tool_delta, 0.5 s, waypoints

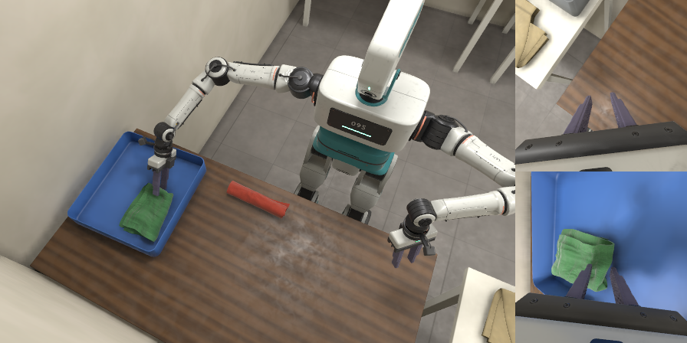R -422 1332 661, -22 85 -48, 33 53 78, 44. L 444 1196 327, 8 97 -25, -96 0 -29, 45. Base. Camera 1371, -2 87 48, 100 2 0

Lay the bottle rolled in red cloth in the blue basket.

R498507426480500502500 L500500500 B500500500
